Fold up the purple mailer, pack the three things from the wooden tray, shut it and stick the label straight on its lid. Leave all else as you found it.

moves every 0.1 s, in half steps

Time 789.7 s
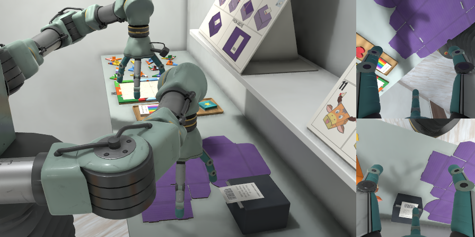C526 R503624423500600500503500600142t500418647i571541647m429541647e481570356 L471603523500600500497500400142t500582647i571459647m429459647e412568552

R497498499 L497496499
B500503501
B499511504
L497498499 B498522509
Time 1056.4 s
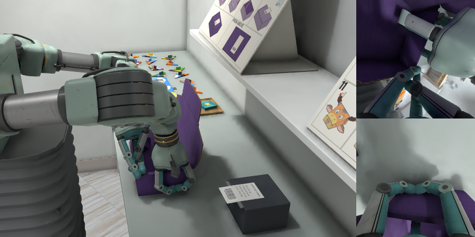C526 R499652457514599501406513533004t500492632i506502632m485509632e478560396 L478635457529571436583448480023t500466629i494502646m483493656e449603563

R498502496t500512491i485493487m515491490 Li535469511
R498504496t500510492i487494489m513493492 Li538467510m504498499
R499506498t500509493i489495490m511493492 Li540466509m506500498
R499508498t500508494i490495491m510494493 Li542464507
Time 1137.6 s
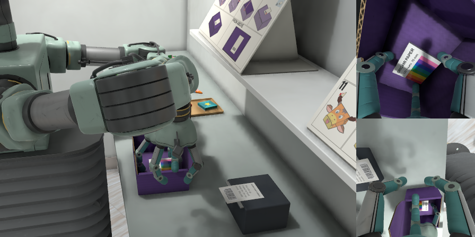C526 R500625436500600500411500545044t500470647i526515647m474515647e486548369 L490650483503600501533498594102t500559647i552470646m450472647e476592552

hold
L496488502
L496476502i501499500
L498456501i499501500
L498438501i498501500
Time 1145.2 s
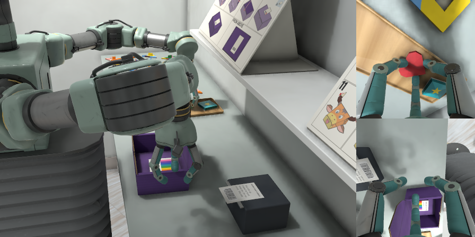C526 R499625436500600500411500545044t500470647i526515647m474515647e486548369 L506650591500600500515500599038t500526646i523486646m477487646e436585601

hold
L497494499500500496500
L496490497503500492500
L487484497504500482500
L481478494506500477500
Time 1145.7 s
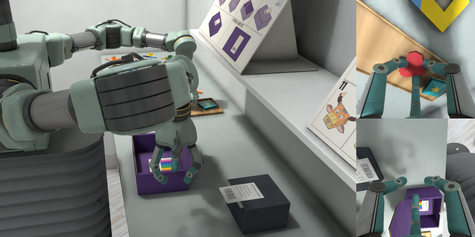C526 R499625436500600500411500545044t500470647i526515647m474515647e486548369 L506649591503600501515499599037t500526646i523486646m477487646e434585602

L481470494507500470500
L485462492507500470500
L480452483504502478500
L468446472
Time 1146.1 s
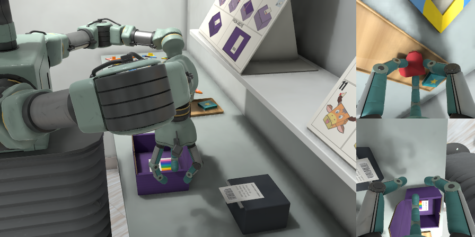C526 R499625436500600500411500545044t500470647i526515647m474515647e486548369 L503644591518598504514493599037t500526646i523486646m477487646e424585606

L448440450499502503500
L430440433497504513500
L420442413497506520500
L416448397497506520500
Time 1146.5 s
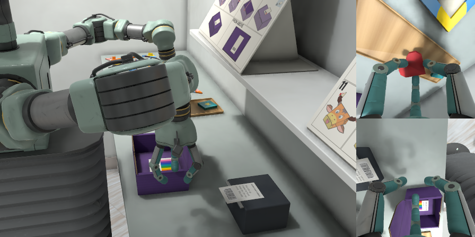C526 R499625436500600500411500545044t500470647i526515647m474515647e486548369 L494636582516599504516494598037t500526646i523486646m477487646e421581608

L422456383496508518500
L427464371497508515500
L433468364497510513500
L435470360499510512500e562482473
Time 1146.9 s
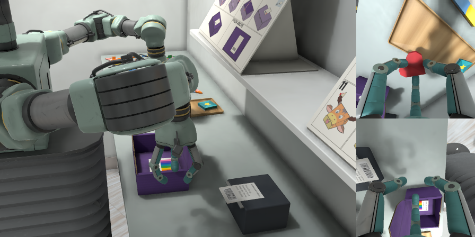C526 R499625436500600500411500545044t500470647i526515647m474515647e486548369 L483630563507600501521497598037t500526646i523486646m477487646e424578607

L439472358498510510500
L443474358498510510500
L452478358497510508500
L468482357498508505500
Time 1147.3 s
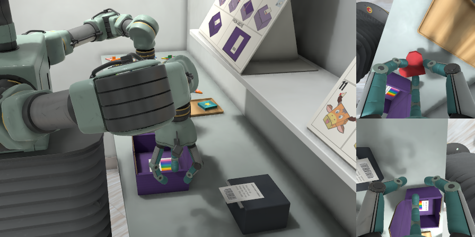C526 R499625436500600500411500545044t500470647i526515647m474515647e486548369 L474626541503600501526498597037t500526646i523486646m477487646e437576600

L487490356497508504500
L507496355499506503500
L527502354498506501500
L540506354499506498500
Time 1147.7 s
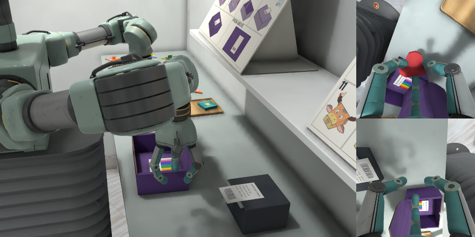C526 R499625436500600500411500545044t500470647i526515647m474515647e486548369 L474625519501600501530499596037t500526646i523486646m477487646e455576585

L546508353499506498500
L548508356501506497500
L546508366500506496500
L541506382
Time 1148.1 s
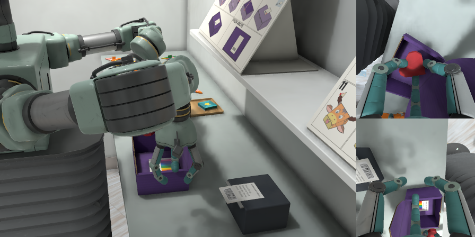C526 R500625436500600500411500545044t500470647i526515647m474515647e486548369 L482627497502600501533499595037t500526646i523486646m477487646e471577565

L532504409
L523502435
L512500462499502498500i490507496m509504497
hold
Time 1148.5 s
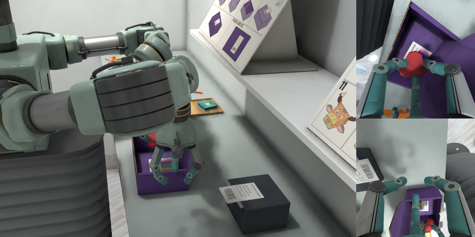C526 R500625436500600500411500545044t500470647i526515647m474515647e486548369 L487627484503600501534498594037t500526646i523487646m477486646e476577553

L499498494
hold
hold
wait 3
L497498504
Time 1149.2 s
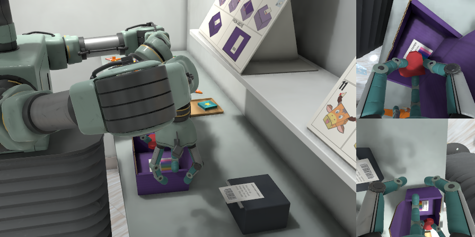C526 R500625436500600500411500545044t500470647i526515647m474515647e486548369 L487628483503600501534498594037t500526646i523487646m477486646e476577552

hold
hold
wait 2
L502506504
L506514504
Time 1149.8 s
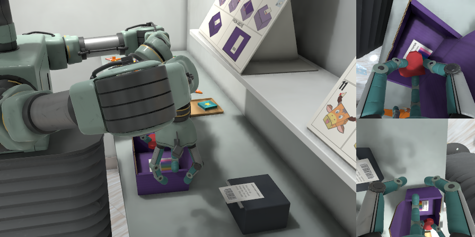C526 R500625436500600500411500545044t500470647i526515647m474515647e486548369 L487628484503600501534498594037t500526646i523487646m477486646e476577552

L512530505
L513544504
L511556503
L505564502
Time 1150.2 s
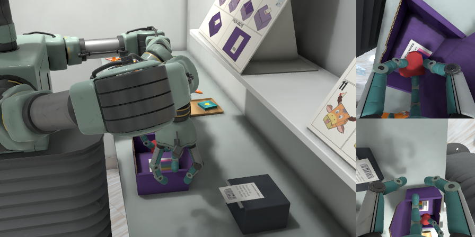C526 R500625436500600500411500545044t500470647i526515647m474515647e486548369 L489634484503600501534498594037t500526646i523487646m477486646e476581553

L501564502
L498560501
L498546501
L498536501
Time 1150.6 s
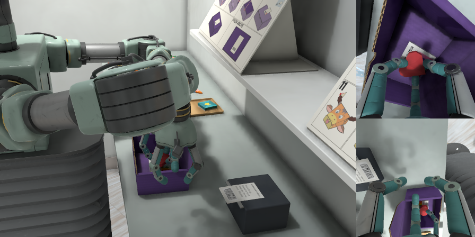C526 R500625436500600500411500545044t500470647i526515647m474515647e486548369 L489643484503600501534498594037t500526646i523487646m477486646e476587553

L498522501
L498516501i489506496m509506497
hold
hold
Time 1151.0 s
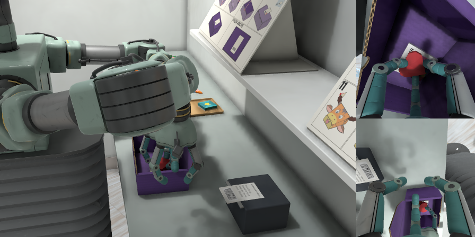C526 R500625436500600500411500545044t500470647i526515647m474515647e486548369 L490647484503600501534498594037t500526646i523487646m477487646e475590553

hold
hold
Lt500497499i495503498m505502498
Lt500499500i500500501m501500500
Lt500501500i501499500m499499500
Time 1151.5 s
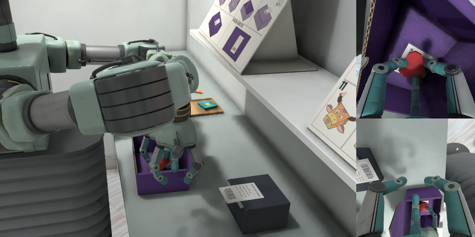C526 R500625436500600500411500545044t500470647i526515647m474515647e486548369 L490647484503600501534498594039t500527646i524486646m476486646e475590553

Lt500503500i502499500m498499500
Lt500504500i503498500m497498500
Lt500508500i508496500m493496500
Lt500515500i517490500m486492500
Lt500515500i521488500m487492500
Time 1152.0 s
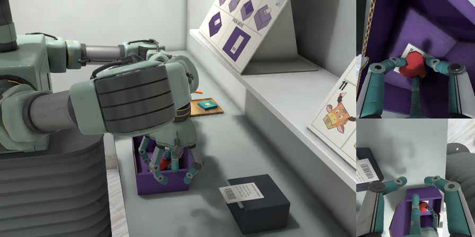C526 R500625436500600500411500545044t500470647i526515647m474515647e486548369 L490647484503600501534498594056t500536647i530483646m469482647e475590553

Lt500511500i520489499m490494500
Li511494499
Li499500500
Li495503501
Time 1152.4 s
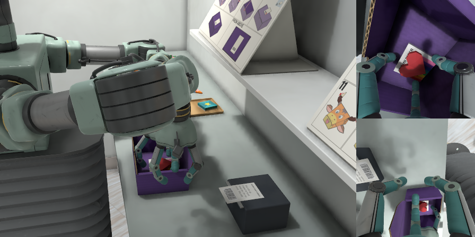C526 R500625436500600500411500545044t500470647i526515647m474515647e486548369 L490647484503600501534498594083t500547647i547473646m459476647e475590553

L496492502i494503501
L496482502
L498464501
L498444501
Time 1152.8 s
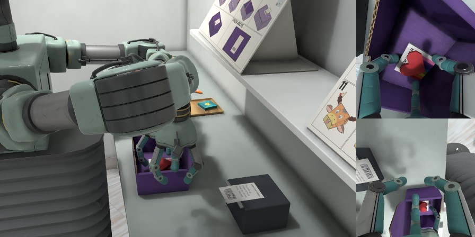C526 R500625436500600500411500545044t500470647i526515647m474515647e486548369 L489645484503600501534498594079t500547647i541476646m459476647e476589553

L496426506
L492412515
L482412539
L469422567
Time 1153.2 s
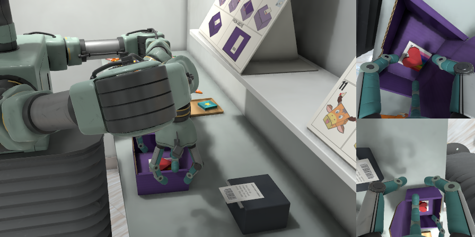C526 R500625436500600500411500545044t500470647i526515647m474515647e486548369 L489634486504600501534498594079t500547647i541476646m459476647e475580555

L454442600499498503500
L443462626
L435476641500500504500
L432484649500500504500
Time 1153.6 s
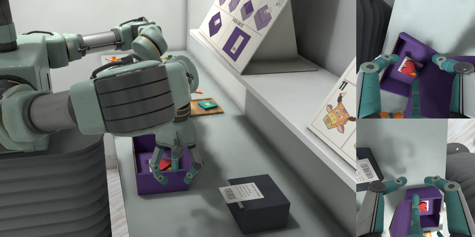C526 R500625436500600500411500545044t500470647i526515647m474515647e486548369 L481626503503600500534499594079t500547647i541476646m459476647e467576571

L437486649
L448488648500498500500
L470492643502496495500
L503498638503494487500
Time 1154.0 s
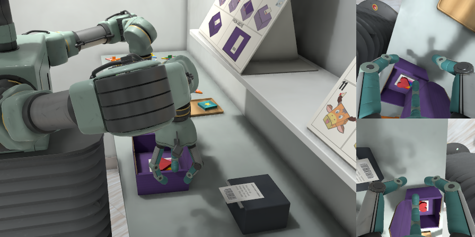C526 R499625436500600500411500545044t500470647i526515647m474515647e486548369 L473625526502600500533499594079t500547647i541476646m459476647e449575591

L538504631503490479500
L569510626503488471500
L590512624505486466500
L598514623506484463500
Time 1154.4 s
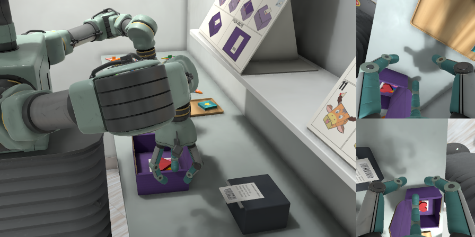C526 R499625436500600500411500545044t500470647i526515647m474515647e486548369 L482626545515599501528495596079t500547647i541476646m459476647e433576602

L603514623506484463500
L603514623505484461500
L603514623505484461500
L605514622505484461500
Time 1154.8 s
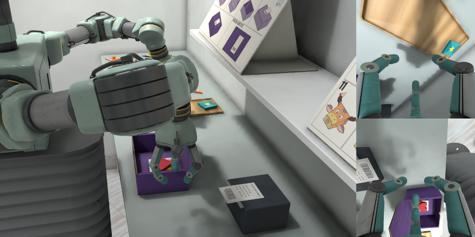C526 R499625436500600500411500545044t500470647i526515647m474515647e486548369 L498628565533594505518488598079t500547647i541476646m459476647e425580606

L603514618505484461500
L598514614504486464500
L587512599504488469500
L570508579502490474500
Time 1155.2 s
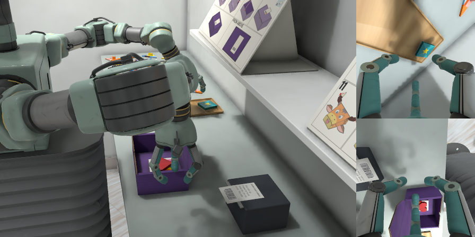C526 R499625436500600500411500545044t500470647i526515647m474515647e486548369 L514631583549586511508484598079t500547647i541476646m459476647e422586607

L547504552502492481500
L525500528
hold
L504498503
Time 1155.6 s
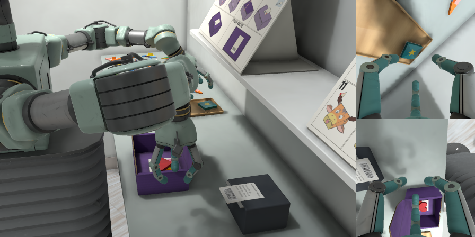C526 R499625436500600500411500545044t500470647i526515647m474515647e486548369 L520632590555582513503483598079t500547647i541476646m459476647e422588607

hold
L499498498502500499500
hold
hold
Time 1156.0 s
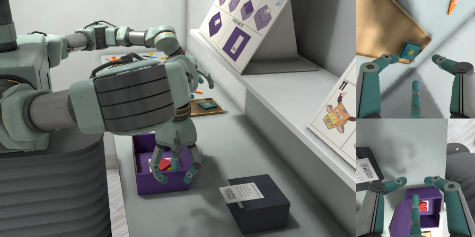C526 R499625436500600500411500545044t500470647i526515647m474515647e486548369 L521632590556582513503482598079t500547647i541476646m459476647e422588607

hold
L506508499499500503500
L513522500498500505500
L520534499497500508500
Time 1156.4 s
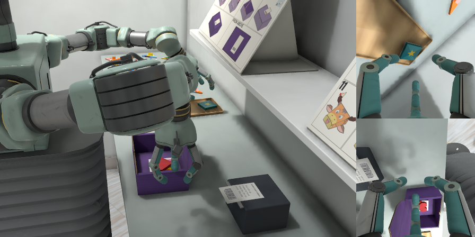C526 R499625436500600500411500545044t500470647i526515647m474515647e486548369 L522634590555583513503483598079t500547647i541476646m459476647e423589607

L520538499498500510500
L516536501497500513500
L512532501497500515500
L507530501496500518500
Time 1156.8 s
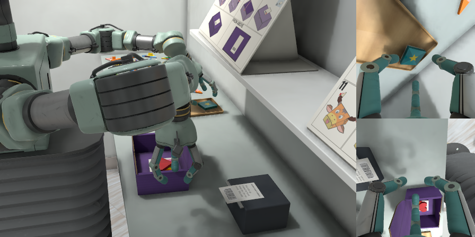C526 R499625436500600500411500545044t500470647i526515647m474515647e486548369 L524640590549587512504484599079t500547647i541476646m459476647e427591605

L507528501494500523500
L507526501491500531500
L509524500491500540500
L509522500489500548500
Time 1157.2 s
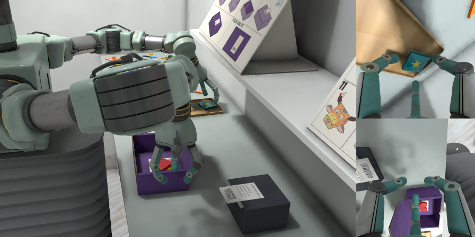C526 R499625436500600500411500545044t500470647i526515647m474515647e486548369 L525645591533594508507490599079t500547647i541476646m459476647e435590601

L511522499489500553500
L510520502489500553500
L509518500490500550500
L506512499491500536500
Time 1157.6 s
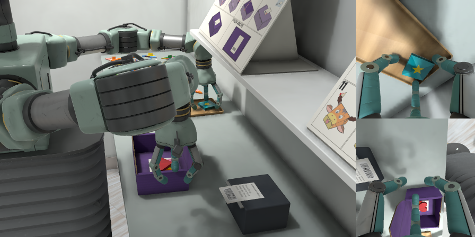C526 R500625436500600500411500545044t500470647i526515647m474515647e486548369 L526649591506600501509498600079t500547647i541476646m459476647e450586591

hold
hold
hold
hold
